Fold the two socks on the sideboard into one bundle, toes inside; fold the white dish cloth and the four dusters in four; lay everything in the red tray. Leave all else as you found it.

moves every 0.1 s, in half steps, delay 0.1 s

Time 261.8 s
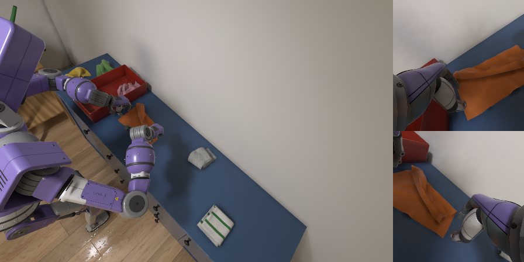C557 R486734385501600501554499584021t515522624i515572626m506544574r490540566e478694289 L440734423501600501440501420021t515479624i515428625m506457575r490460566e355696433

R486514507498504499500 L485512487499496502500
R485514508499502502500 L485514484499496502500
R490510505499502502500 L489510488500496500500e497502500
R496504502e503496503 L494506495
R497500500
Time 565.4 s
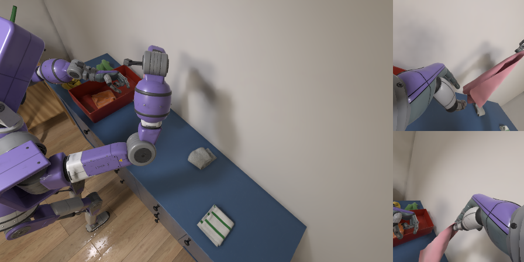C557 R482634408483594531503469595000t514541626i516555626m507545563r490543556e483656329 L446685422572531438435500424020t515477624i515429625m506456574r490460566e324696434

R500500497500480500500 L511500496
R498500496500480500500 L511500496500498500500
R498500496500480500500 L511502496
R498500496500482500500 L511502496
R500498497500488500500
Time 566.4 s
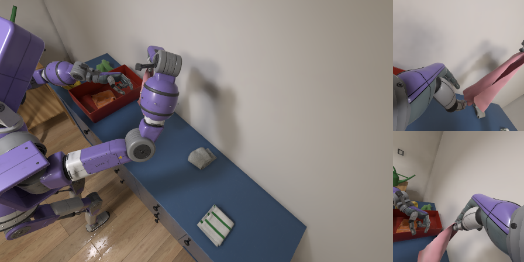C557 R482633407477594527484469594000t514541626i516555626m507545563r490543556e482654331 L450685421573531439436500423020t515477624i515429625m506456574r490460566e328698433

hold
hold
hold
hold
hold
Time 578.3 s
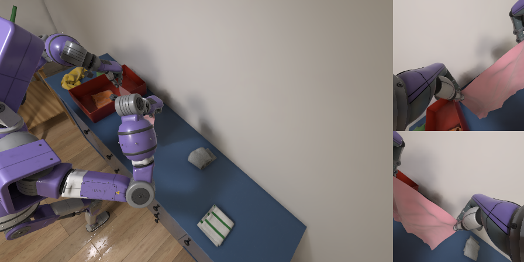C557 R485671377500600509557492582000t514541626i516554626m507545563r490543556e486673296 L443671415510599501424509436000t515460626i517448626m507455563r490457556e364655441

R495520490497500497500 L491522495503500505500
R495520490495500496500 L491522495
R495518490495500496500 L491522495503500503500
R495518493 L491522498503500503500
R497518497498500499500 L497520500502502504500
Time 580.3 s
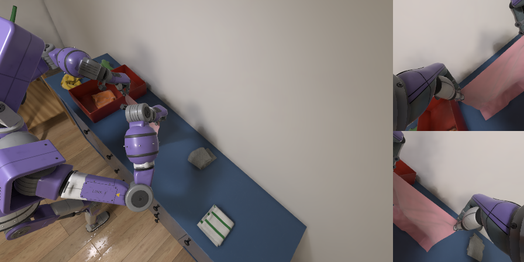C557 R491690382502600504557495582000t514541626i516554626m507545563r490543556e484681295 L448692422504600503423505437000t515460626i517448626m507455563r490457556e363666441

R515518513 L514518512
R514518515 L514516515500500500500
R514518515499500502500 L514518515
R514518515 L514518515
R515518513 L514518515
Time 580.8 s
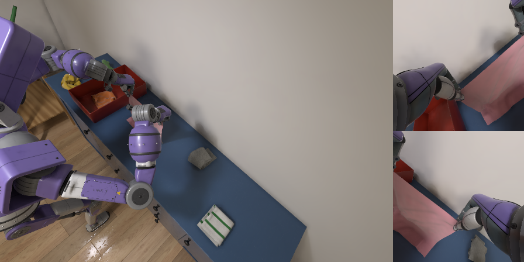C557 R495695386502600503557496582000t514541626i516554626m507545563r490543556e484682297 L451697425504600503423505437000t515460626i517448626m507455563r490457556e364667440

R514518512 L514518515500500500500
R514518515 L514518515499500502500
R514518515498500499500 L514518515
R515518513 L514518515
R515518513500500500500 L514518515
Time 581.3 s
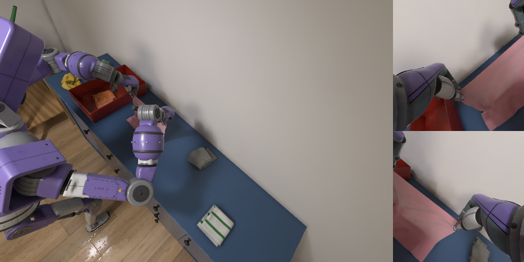C557 R499700389502600503557497582000t514541626i516554626m507545563r490543556e483684299 L455701429503600502423504437000t515460626i517447626m507455563r490457556e365670439

R514522515499500502500 L514520515499500502500
R514522515 L514522515
R517522514499500502500 L515524516499500502500
R515524516497500503500 L515524516499500502500
R515524516 L515524516497500503500
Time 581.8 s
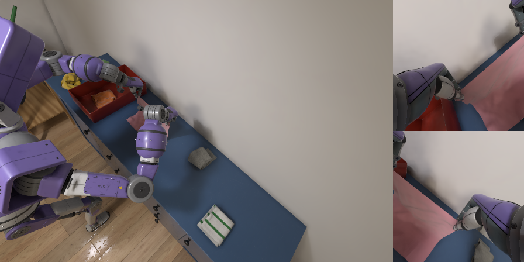C557 R503706393500600501557499582000t514541626i516554626m507545563r490543556e483686303 L459707433502600501422502437000t515460626i517447626m507455563r490457556e367672438

R515520513497500500500e501500511 L514522515
R509514508e502498507 L509514508
Re502498501
hold
hold
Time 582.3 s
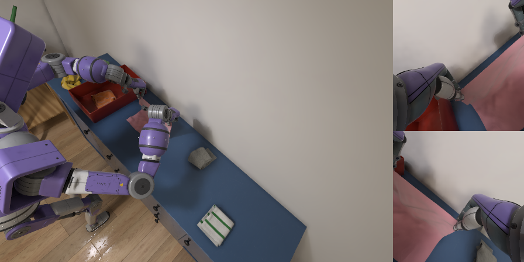C557 R505710396500600499557501582000t514541626i516554626m507545563r490543556e483687306 L462711435500600500422500437000t515460626i517447626m507455563r490457556e369674437

hold
hold
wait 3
R506508505501502498500 L505506507e500494500
R509514511 L511512515501500498500
R511518515504502498500 L514512517503500497500
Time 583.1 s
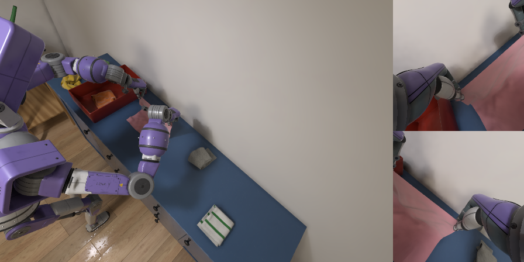C557 R506711396500600500558500582000t514541626i516554626m507545563r490543556e482687306 L463712436501600500422501437000t515460626i517447626m507455563r490457556e369674437

R512518513 L512514516503502497500
R512518513503500497500 L512514516503502497500
R512518513503502497500 L512514516503502497500
R511518512 L512514516
R512516513504502498500 L512514516503500497500
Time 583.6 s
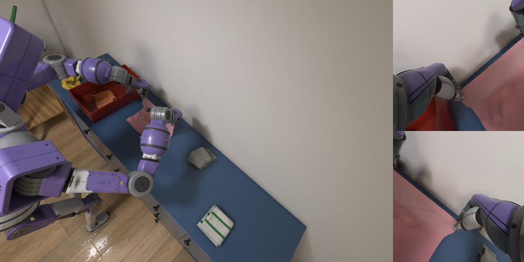C557 R509716400502600503559497581000t514541626i516554626m507545563r490543556e481689308 L466715441503600502422504438000t515460626i517447626m507455563r490457556e370675436

R512516513505500497500 L514516515504500495500
R511518512504500495500 L512516513504500495500
R511518512504500495500 L511516512502500494500
R512518510505500497500 L511516512502500494500
R512518510505500497500 L511518512504500495500
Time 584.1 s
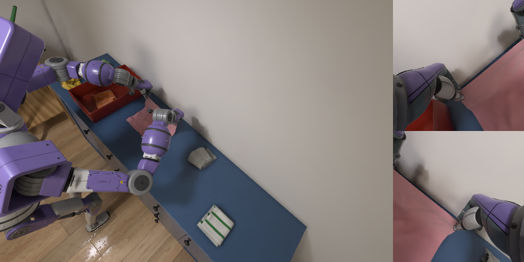C557 R512720404505600507559492580000t514541626i516554626m507545563r490543556e480691310 L470720445507600505422508438000t515460626i517447626m507455563r490457556e372677435

R512516510504500495500 L512518510504500495500
R512516510504500495500 L511518512505500494500
R508518509507500495500 L508518509505500494500
R498518499511500494500 L497518500508500491500
R491516486514500491500 L489514488510500488500
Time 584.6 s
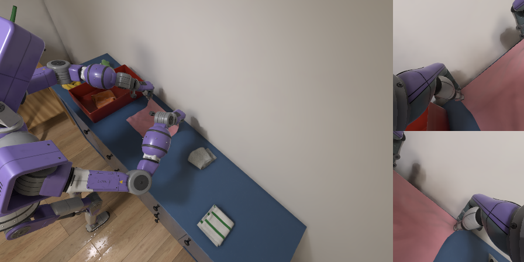C557 R515726407509599513558484580000t514541626i516554626m507545563r490543556e479695309 L472725447513599510422516439000t515460626i517447626m507455563r490457556e371682434

R484516481515500489500 L482516481510500485500e468520509
R482514481515500489500 L482516481510500485500
R480512480512500492500 L480512483509500489500
R480508480509500492500 L480508480508500491500
R480508480508500494500 L480508480506500490500
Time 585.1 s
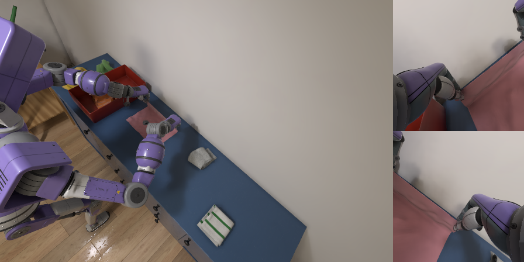C557 R511729402517596524556470577000t514541626i516554626m507545563r490543556e476700299 L468728443524595518425530441000t515460626i517447626m507455563r490457556e365686435

R480508480510500495500 L479508482505500491500
R481508479508500494500 L480508480507500492500
R480508480508500494500e491506468 L480508480507500492500
R482510481507500495500e489504470 L480510480505500494500
R482512481507500495500e488508471 L480512480505500494500
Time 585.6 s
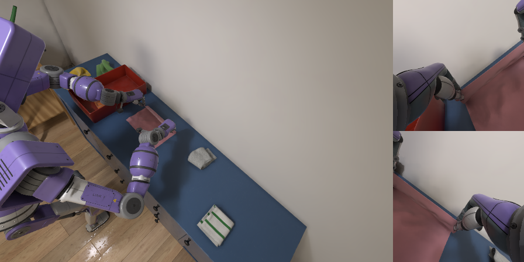C557 R506730397523592531554461574000t514541626i516554626m507545563r490543556e473702290 L463730438531592524428539443000t515460626i517447626m507455563r490457556e358692435

R482512481505500497500 L482512481505500494500
R480512480505500497500 L482514481504500495500
R482510481507500495500 L482510481504500495500
R482512481505500497500 L482512481504500495500e484510497
R480512480504500495500 L482512481505500494500e484510497
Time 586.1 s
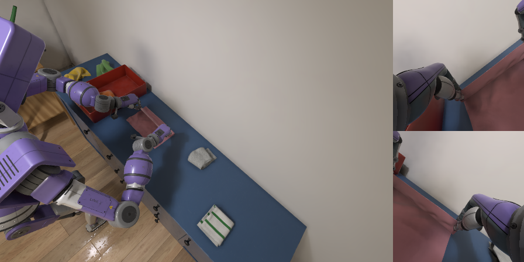C557 R500733392526589537553455572000t514541626i516554626m507545563r490543556e470705282 L458733433536589528430545445000t515460626i517447626m507455563r490457556e353696434

R482510481504502495500 L482512481504500495500
R483512483505500497500 L483512483502500494500
R486510485505500497500 L486510485
R488510487 L486510485503500497500
R486512488503500497500 L486510488504500495500
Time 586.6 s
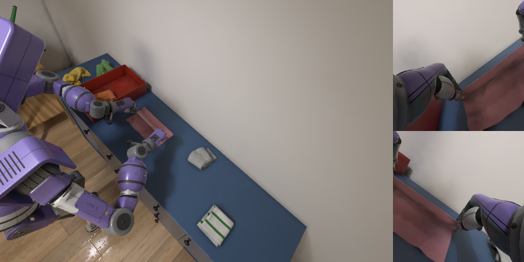C557 R496736387529587540551450570000t514541626i516554626m507545563r490543556e465708275 L453736428540586531432551446000t515460626i517447626m507455563r490457556e349700432

R486510488504500495500 L486512488
R486510485504500498500 L488510487503500497500
R486510485504500498500 L486510485503500497500
R488510487503500497500 L488510487503500497500
R489510491503500497500 L489510488503500497500
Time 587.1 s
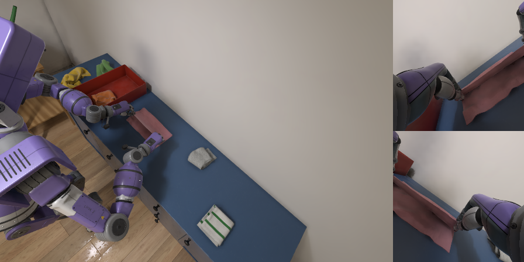C557 R492739384532584543550446568000t514541626i516554626m507545563r490543556e460710271 L450739424543584533434554448000t515460626i517447626m507455563r490457556e345704430

R491510492 L492510491e497504497
R492510491 L492510493501500498500e498502499
R494510492501500498500 L492510493e497504497
R492510493 L491512492501500498500
R492510493 L491516492
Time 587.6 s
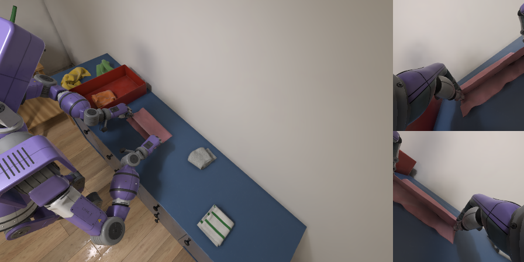C557 R490742381533583545549445567000t514541626i516554626m507545563r490543556e457711268 L448740422545582534435557449000t515460626i517447626m507455562r490457556e344705430

R497506497
L496514499
R502502504500500500500
hold
hold
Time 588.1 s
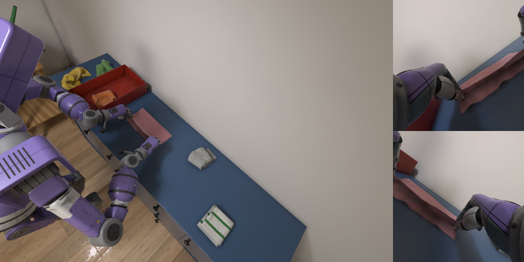C557 R489742381533583545549444567000t514541626i516554626m507545563r490543556e456712268 L448741422545582535436557449000t515460626i517447626m507455562r490457556e344705429

R502500501
hold
hold
hold
hold
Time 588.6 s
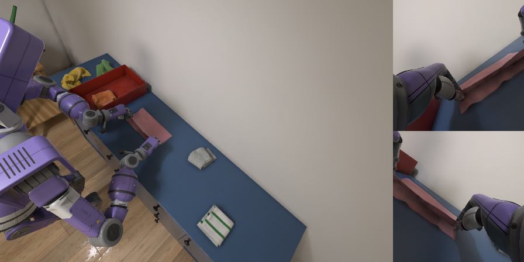C557 R489742381533583545549444567000t514541626i516554626m507545563r490543556e456712268 L448741422545582535436557449000t515460626i517447626m507455562r490457556e344705429

hold
hold
hold
hold
hold
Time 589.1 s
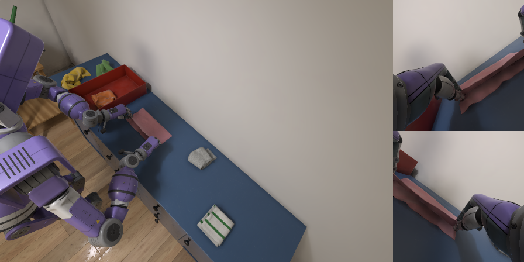C557 R489742381533583545549444567000t514541626i516554626m507545563r490543556e456712268 L448741422545582535436557449000t515460626i517447626m507455562r490457556e344705429

hold
hold
hold
hold
hold
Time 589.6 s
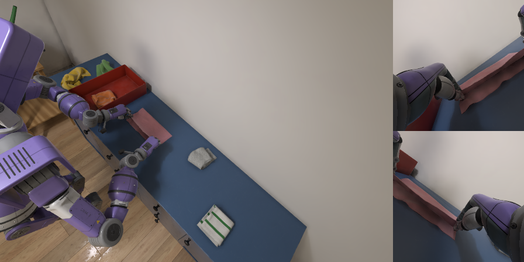C557 R489742381533583545549444567000t514541626i516554626m507545563r490543556e456712268 L447741422545582535435557449000t515460626i517447626m507455562r490457556e344705429

R502500504493500505500t503525490i504476489m500500501r500500501 L499508502495500509500t502475490i504523489m500500501r500500501
R502498504486500509500t502510496i502490496m500499504r500499504 L499506502488500516500t501489496i501509496m500501505r500501504
R500494503484500512500t501491499i499507499m500499506r500500507e539468513 L502494501486500517500t500508498i498489500m500499507r500500507
R498494499484500512500t501486499i498515499m500498508r500498508 L501494498487500515500t500516499i498482500m500501509r500502508
R498496499489500509500t501481499i498517499m500499507r500498507 L498494499492500512500t500518498i499483499m500501507r500502507
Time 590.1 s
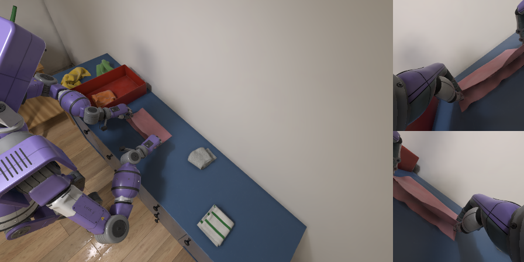C557 R489742381527589537553454572000t515539625i517556625m507544568r490542561e461708269 L447741422536589528430546445000t515462625i516443626m507455568r490458561e345704431

R500498500495500506500t500487499i499511500m500499504 L498498499t500512499i500491499
R500498500496500502500t500495500i500503500m500500502 L500498500497500503500t500504500
R498496499496500502500i500499500m500501502 L500498500497500503500i500501500
L500496500497500503500
R498498499497500503500 L498498499497500503500
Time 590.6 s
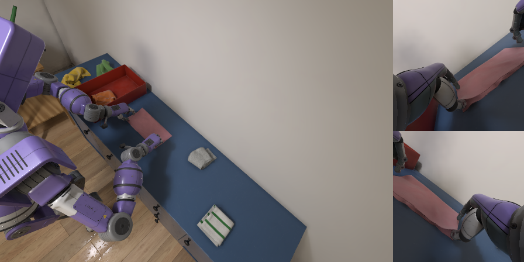C557 R489741380523592532554461574017t515524625i515570625m507543574r490540566e465705271 L447741421532592524428540443018t515476624i515430625m507457574r490460566e347702432

R498498499 L498498499
R500496500499500502500 L500498500499500502500
R500498500499500502500
L500500500499500502500
hold
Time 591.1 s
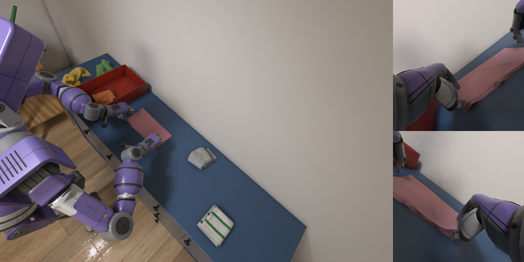C557 R489740380522593530555463575017t515524625i515570625m507544574r490540566e466704271 L447740421530593523427538443018t515476625i515430625m507457574r490460566e347701432

hold
R498496496497500500500 L495496496499500502500
R494490492496500502500 L491492492497500503500
R492488491497500503500 L488488492497500503500
R494490489497500503500 L490488494497500503500
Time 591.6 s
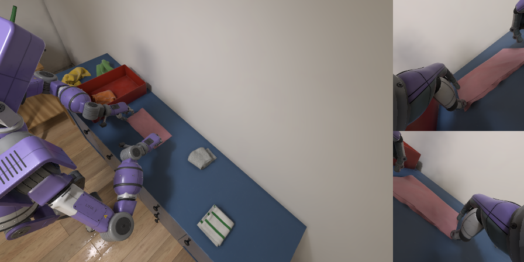C557 R487739379521594529555465575017t515524625i515569625m507544574r490540566e467702271 L445738420528593521427535442018t515476625i515430625m507457574r490460566e346700433

R494490489495500503500 L490488494497500503500e502488507
R492488491495500503500 L490488494498500506500
R492480491495500503500 L491482495498500506500
R495472493495500503500 L492474493495500506500
R494470495495500506500 L494472492495500506500
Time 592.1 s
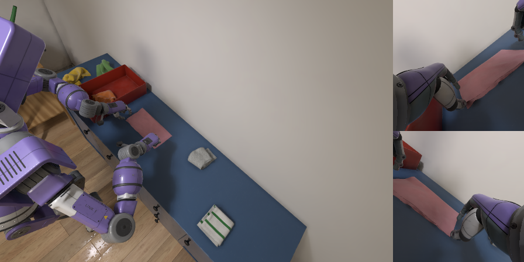C557 R486734376518595524556470577017t515524625i515569625m507544574r490540566e469699270 L442734418524595519425531441018t515476625i515430625m507457574r490460566e347697434

R494472495492500506500 L495470493495500506500
R494470495493500505500 L495470493495500506500
R494470495493500505500 L494470495493500508500
R492470493493500505500 L494470495495500509500
R494472495493498505500 L495472496496500507500
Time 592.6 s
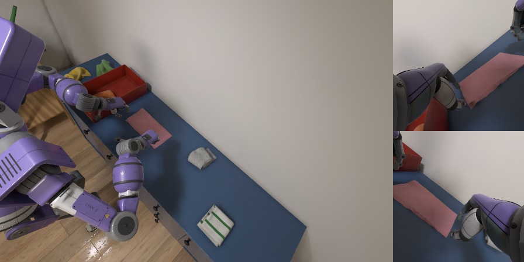C557 R484727374514597519558477578017t515524625i515569625m507544575r490540566e472696271 L441726416519597514424524440018t515476625i515430625m507457574r490460566e349694436

R497482497 L495482496e508484507
R498494499499500502500
R500500500 L500500500
hold
R500500503500498500500t500501500i500498500 L499498502
R493498518499486502500t500505499i500497500m500500499r500500499 L490488512497502500500
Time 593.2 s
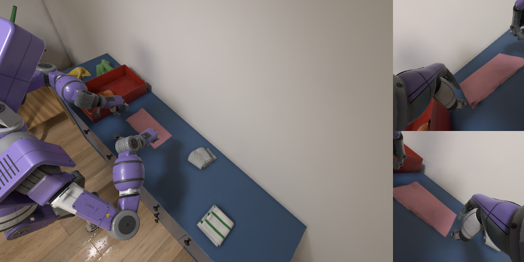C557 R483724374512598516558480579017t515524625i515569625m507544575r490540566e473694272 L440723415517598513423521440018t515476625i515430625m507457574r490460566e350691437

R487498534496474502500t500501500i500499500m499500500r500500499 L478474526494504500500
R486498541496468502500r500500499 L472468532494506500500
R484498539496466502500r500500501 L471468530495508503500
R484496539497466503500r500500501e514494533 L472470529495506503500
R484496539497466503500 L472468529494506500500
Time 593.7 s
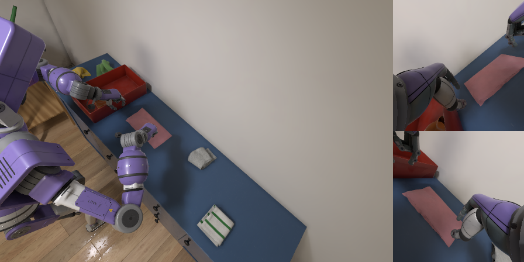C557 R479723383506599515536483592015t515526625i516568625m506544574r490540566e476694280 L433716422516598508420517443018t515476625i515430625m507457574r490460566e339684441

R484496539496466502500 L474468530494506500500
R483498541496466502500 L474472530493506502500
R480502544496466502500 L477478530493506502500
R478508547497466500500 L478484529494508500500
R478508547496466499500 L479488527494508500500e460476500
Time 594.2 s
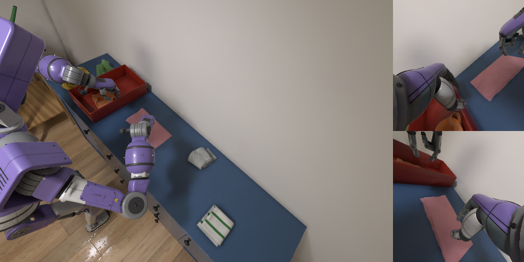C557 R475723393501599513508487599015t515526625i516568625m506544574r490540566e478695290 L427709429515599502417514446018t515476625i515430625m507457574r490460566e330679442

R478508547496468499500 L481488528494508500500
R477510548496466499500 L481488528494508500500
R475510547496466499500 L481490525494508500500
R475508547496466499500 L482490527496508499500
R478508547497468500500 L482488527496508499500
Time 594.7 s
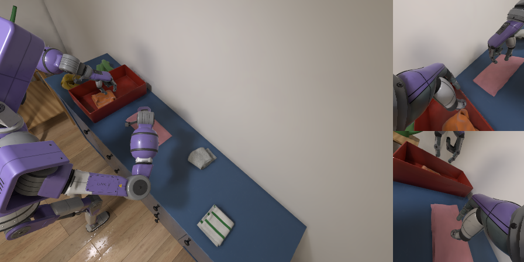C557 R468725407498600508473492596015t515526625i516568625m506544574r490540566e478696311 L421706437515599495413511453018t515476625i515430625m507457574r490460566e318673441

R478508547497466500500 L479488527494508500500
R476510546496468499500 L481490525494506500500
R480514535497476497500 L486494519497504500500
R485516524498482499500 L491498511497504500500
R490518518498486499500 L495500506
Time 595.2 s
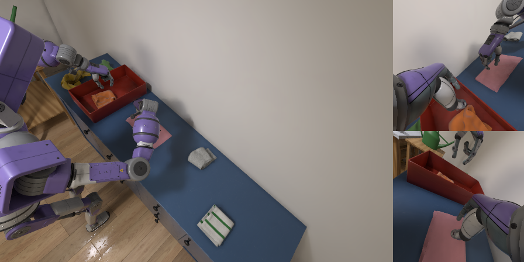C557 R462729418497600504447495585015t515526625i516568625m506544574r490540566e474695326 L416703443514599491410509458018t515476625i515430625m507457574r490460566e313671440

R490520518498488499500 L495502506498502499500
R489520519500486500500 L493502508
R489520519500486500500 L492500506498502499500
R489520519498486499500 L493498508
R487518518498486499500 L493500508497502500500
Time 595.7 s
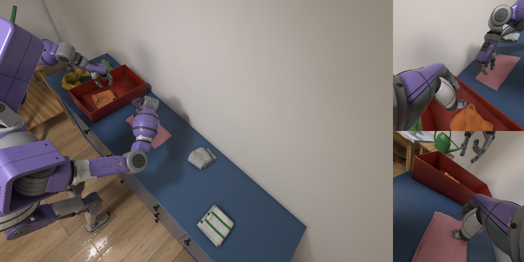C557 R459733423497600503438496578015t515526625i516568625m506544574r490540566e471696332 L415703444515598489409509459018t515476625i515430625m507457574r490460566e311670439

R489518519500488497500 L493502508
R490518518500488497500 L493500505498502499500
R492512512 L496500502
R497504503500498500500 L499500502
hold
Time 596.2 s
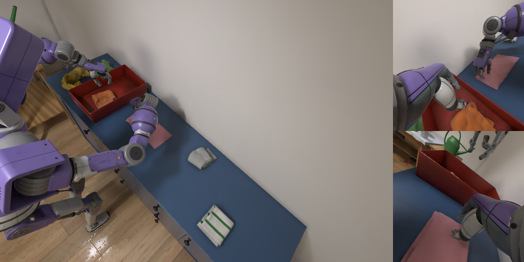C557 R456738427498600501429498571015t515526625i516568625m506544574r490540566e467695339 L413703446515598487409509461018t515476625i515430625m507457574r490460566e310670438

hold
R499504502
R499506502
R499508502
R499508502
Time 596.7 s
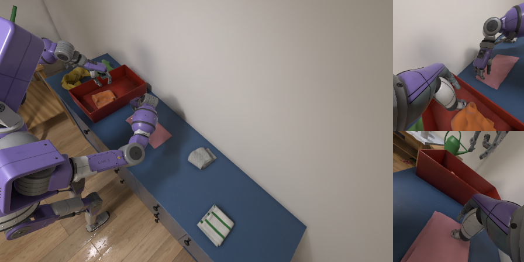C557 R456739427498600501429498571015t515526625i516568625m506544574r490540566e467696339 L413703446515598487409509460018t515476625i515430625m507457574r490460566e310670438

R499508502
R499508502
R499508502
R499508502
R499508502
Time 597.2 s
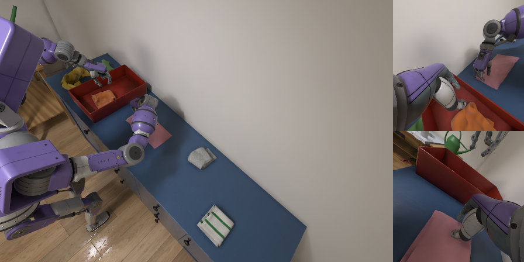C557 R456741428498600501429498571015t515526625i516568625m506544574r490540566e466696340 L413703446515598487409509461018t515476625i515430625m507457574r490460566e310670438

R497508500
R497510500
R499514502
R500512500
R500510500
